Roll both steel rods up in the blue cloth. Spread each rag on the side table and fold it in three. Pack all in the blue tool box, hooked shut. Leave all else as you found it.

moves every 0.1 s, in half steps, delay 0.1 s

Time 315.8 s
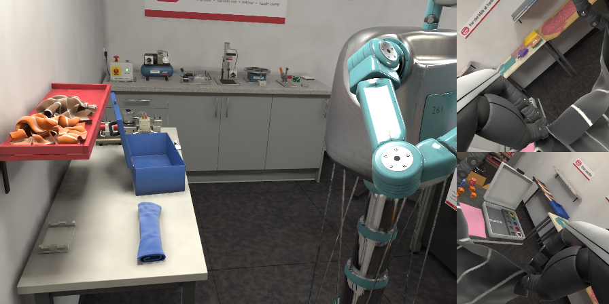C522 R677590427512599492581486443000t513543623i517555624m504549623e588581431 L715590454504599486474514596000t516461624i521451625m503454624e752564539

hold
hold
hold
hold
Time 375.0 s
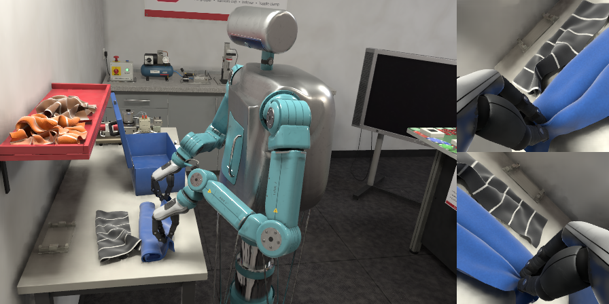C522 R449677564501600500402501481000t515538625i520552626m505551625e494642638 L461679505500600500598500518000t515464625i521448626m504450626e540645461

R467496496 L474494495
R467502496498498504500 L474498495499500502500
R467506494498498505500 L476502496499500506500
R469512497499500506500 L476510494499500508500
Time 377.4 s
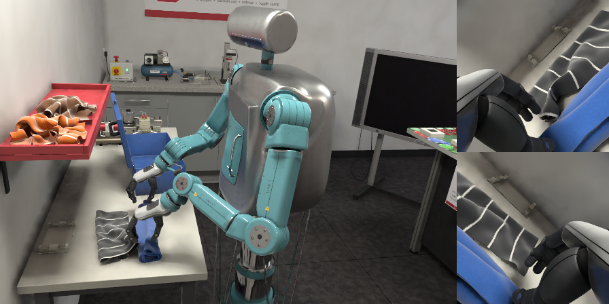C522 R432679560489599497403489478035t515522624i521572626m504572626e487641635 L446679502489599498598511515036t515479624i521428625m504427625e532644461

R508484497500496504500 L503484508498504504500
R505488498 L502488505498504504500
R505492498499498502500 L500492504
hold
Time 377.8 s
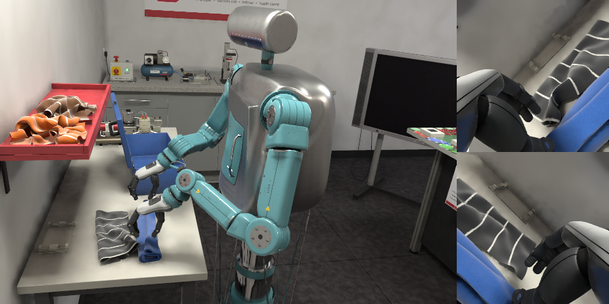C522 R433676560486599497404486475035t515522624i521572626m504572626e488640636 L446676504486599498598514512035t515478624i521428625m504428625e532644460

hold
R500500500 L500500500
hold
L502500501
R506500496499498502500 L504500506501502503500
R515500491498498504500 L507500514500502504500
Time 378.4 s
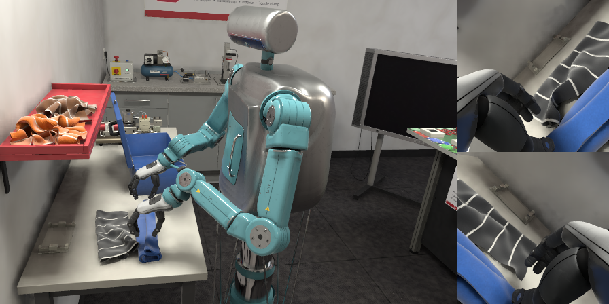C522 R433675560486599497404486475035t515522624i521572626m504572626e488640637 L447676504486599498598514512035t515478624i521428625m504428625e532644461

R524500486498496505500 L511500520499504506500
R530500482497494507500e511504500 L513500525499506508500
R531500483496494509500 L517500527500506511500
R529500484497494512500 L517502527500506511500
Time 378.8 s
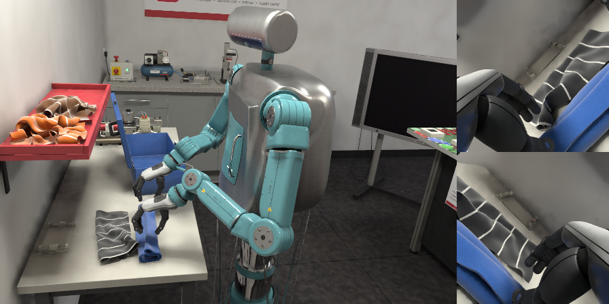C522 R438675556482598494406481472035t515522624i521572626m504572626e490641637 L449676509481598499598519508035t515478624i521428625m504428625e535645462

R528502486497492512500 L516502522499508513500
R527504488495492511500 L514502517499508513500
R522504494496494509500 L514502513500506511500
R519506497497496507500 L514506508500504509500
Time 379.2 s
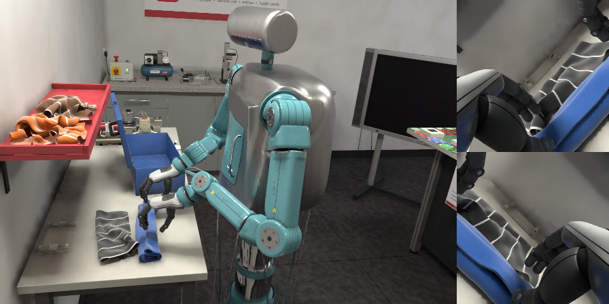C522 R444676554474596490410472467035t515522624i521572626m504572626e494642638 L452676513472596499596528503035t515478624i521428625m504428625e540646462

R513518499 L513518506
R511530500499498502500 L510530502499502502500
R500530500 L502530501
R492526499 L492526499
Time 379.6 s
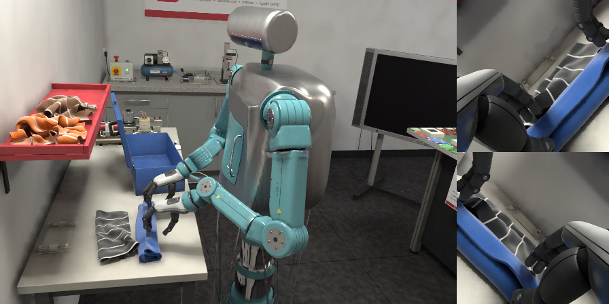C522 R446680553472595489411469466035t515522624i521572626m504572626e498643639 L454680514469595500595531502035t515478624i521428625m504428625e544646462

R480514496 L480516496
R472506494 L470506493e474498495
R467500494 L468500493
R467498494 L468496493
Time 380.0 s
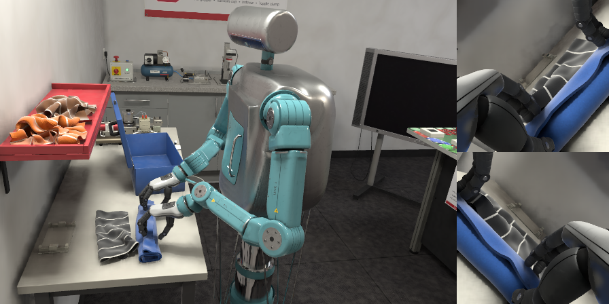C522 R442683552472595489411469466035t515522624i521572626m504572625e497643638 L449683513469595500595531502035t515478624i521428625m504428625e541646463

R467496494e474496491 L467496494
R467498494 L467496494
R467498494 L467498494
R467498494 L467498494
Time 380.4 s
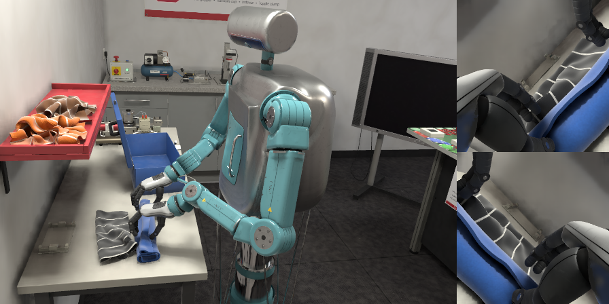C522 R435682551472595489411469466035t515522624i521572626m504572625e492642636 L443682512469595500595531501036t515479624i521428625m504428625e536646463

R470500493 L468500493
R468500493 L468500493t500499500
R466500494 L466502494
R465500495 L466500494
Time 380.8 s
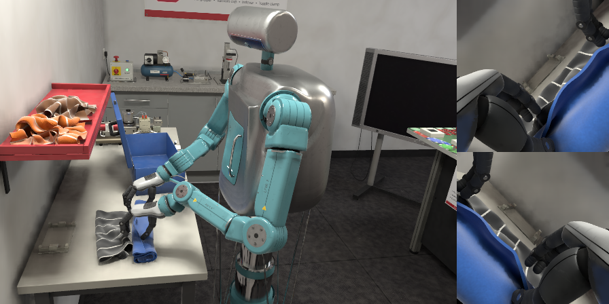C522 R428682550472595489411470466035t515522624i521572626m504572625e489642634 L436682511469595500595531502036t515479624i521428625m504428625e531645463

R467500494 L467500494t500498500
R472498494 L472498494
R478492495 L478492495
R482484496 L482484496t499500500
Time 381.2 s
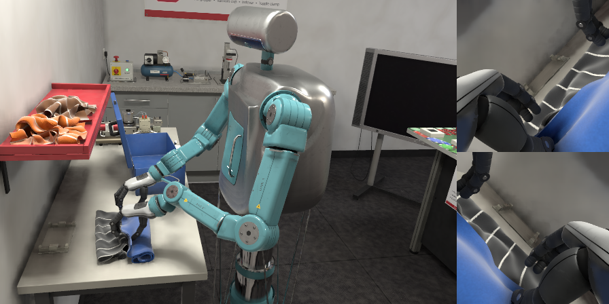C522 R422682549472595489411470466035t515522624i521572626m504572625e485641631 L429682509469595500595531502035t515477624i521428625m504428625e526645464

R487478499e483492499 L488478497t500501500
R494476499e484492502 L494476499
R496480498 L496480498
R498486499 L498488499
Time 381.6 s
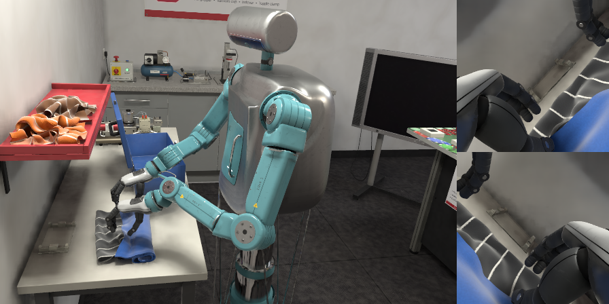C522 R420677548471595489411469466035t515522624i521572626m504572625e482640631 L427677509469595500595531502035t515478624i521428625m504428625e523644464

L500494500
hold
hold
hold
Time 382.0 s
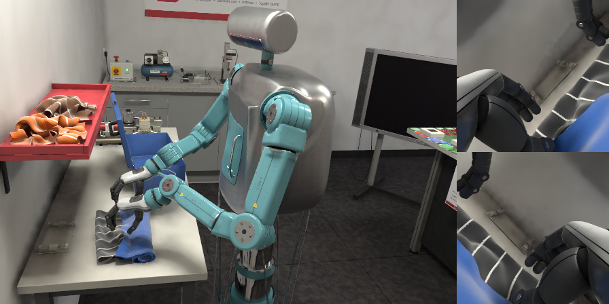C522 R419676548472595489411469466035t515522624i521572626m504572625e481639631 L427676509469595500595531502035t515478624i521428625m504428625e523644463

hold
R503502499 L501502503501500498500
R504506500501500498500 L503506503
R509510500 L507508505501500498500
R511512500501500498500 L508512506499500497500
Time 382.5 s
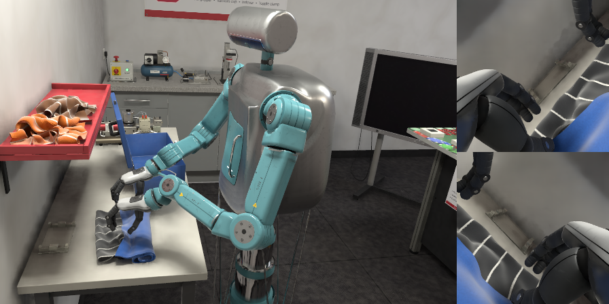C522 R420677548472595489411470466035t515522624i521572626m504572625e481639631 L427677509470595500595530502035t515478624i521428625m504428625e522644464

R511514500501500498500 L510514507499500497500e501498498
R511516500502500496500 L511516505500500496500e501498498
R511520500 L508518501
R509522500 L507522503
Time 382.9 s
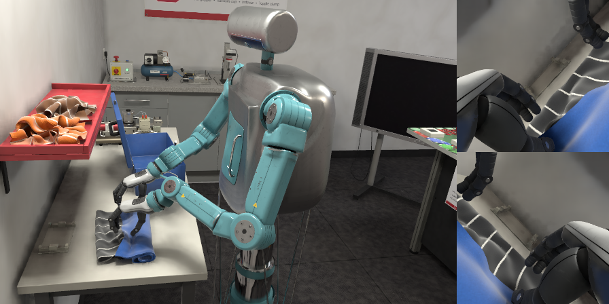C522 R422679548474596490410472466035t515522624i521572626m504572625e483640631 L429679510472596499596528502035t515478624i521428625m504428625e523644464

R508522501 L507522503
R508520501 L508520501
R510514502 L510514502
R514508504 L514508502
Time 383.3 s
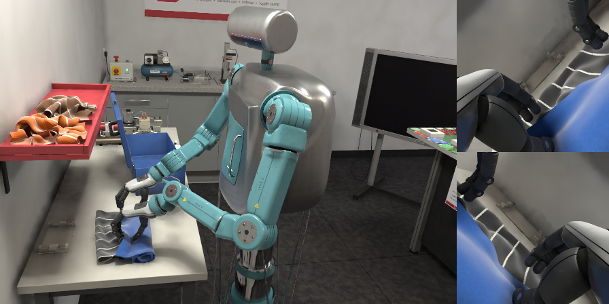C522 R424683548474596490410472466033t515524624i521572626m504572625e485641631 L431683511472596500596528502034t515477624i521428625m504428625e525645465

R519508506t501495501 L520506504
R524508506t501494501 L523506503t501505501
R524506504t501492502 L524506504t501507501
R524506504t502491502 L524508504t501508501
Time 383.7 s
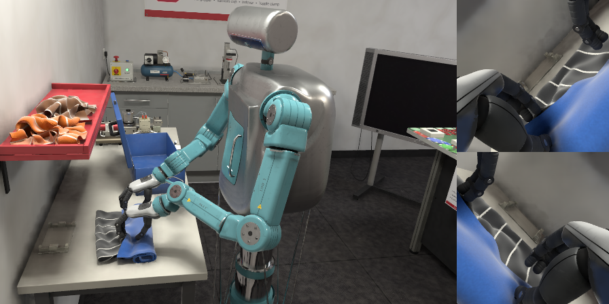C522 R427684549474596490410472466030t514527623i521572626m504572625e487642632 L434684512472596500596528502031t515474624i521428625m504428625e527645465

R524508504t502491502 L524508504
R525508507t502492501e509502508 L527508503t501508501
R524506506 L525508502t501508501
R524506506t502492501 L523508502
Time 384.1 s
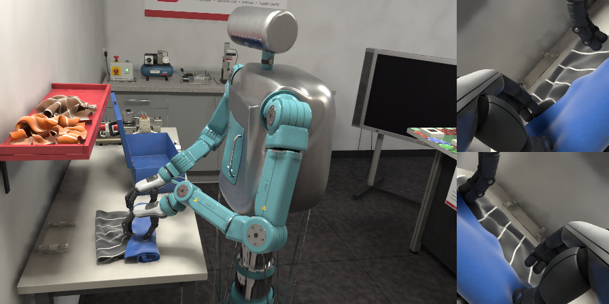C522 R432684550474596490410472466034t515523625i521572626m504572625e489642634 L439684513472596500596528501033t515476624i521428625m504428625e531646464

R522508505 L521506503t501508501
R518508504 L517504501
R512502503 L513500501t500508501
R508496501t501492500 L509494500t500508501
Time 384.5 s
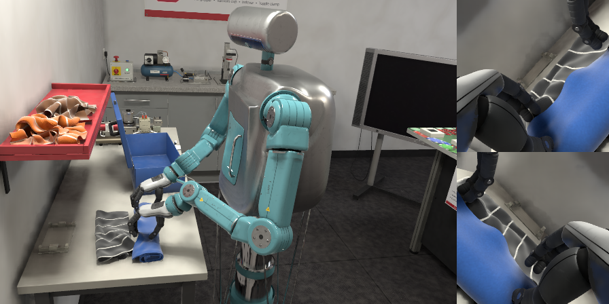C522 R436683551474596490410472466034t515523625i521572626m504572625e491642635 L443683513472596500596528502034t516477624i521428625m504428625e534646464

R504490502 L504490500t499504501
R504486502 L503486499t499495500i500502500m500502500
R502488501t500499500 L503488499t499497500i500501500m500499500
R500492500t500504500 L501490498t500494499i500502500m500502500
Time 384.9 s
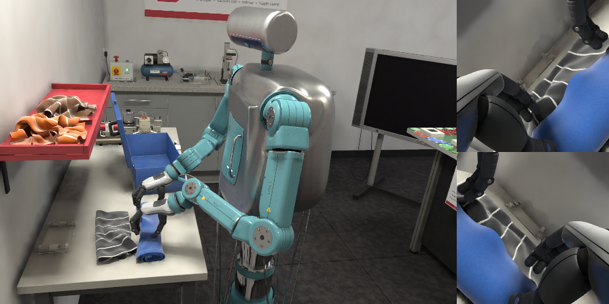C522 R437681551474596490410472466041t516516625i521572626m504572625e492642636 L445681514473596500596527502038t516481625i521428625m504429625e535646464

Rt499506500 Lt500499500i500499500m500499500
hold
R500498500 Lt500501500
Rt500502500
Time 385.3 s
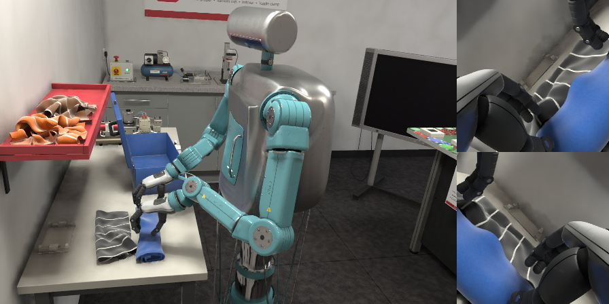C522 R437680551474596490410472466037t515520625i521572626m504572625e492642636 L445680513472596500596528502034t515477625i521428625m504429625e535646463

Rt500501500 Lt500501500
R499498502502502496500t500495500i500506500m500506500 L500498500502500496500t500506500i500494500m500494500e492496494
R501496503503502493500t500489500i500512500m500511500 L503496499501500494500t500512500i500489500m500488500
R503492503505502489500t500484500i500516500m500516500 L505494498499498488500t500516500i500484500m500484500
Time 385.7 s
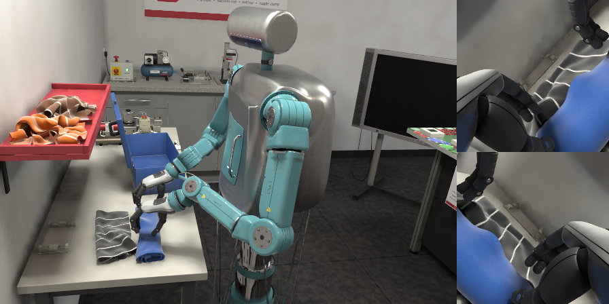C522 R438680551474596490410472466036t515521625i521572626m504572626e491642636 L445680513473596500596527502035t515478624i521428625m504428625e534646463

R506490507506502485500t500482500i500518500m500517500 L508492497499496482500t500518500i500483500m500483500
R505488509507504484500t500483500i500516500m500516500 L506488496502496481500t500517500i500485500m500484500
R503488508505504483500i500510499 L504488495501498483500i500490500
R502492505504502486500 L503492497499498487500
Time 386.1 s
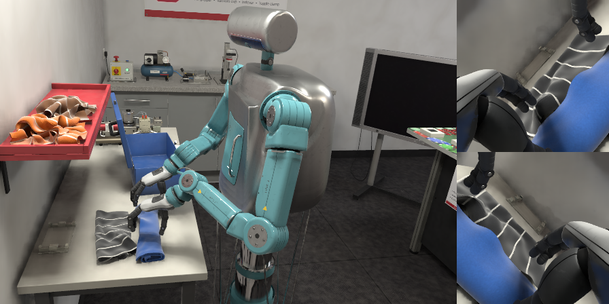C522 R439678553484599495407483467078t515501625i521594626m504593626e489642634 L446678513484599500599516504077t515499625i521407625m504407626e531645463

R502494505504502491500 L504494500500498489500
hold
R500498500501500498500 L501498498
hold
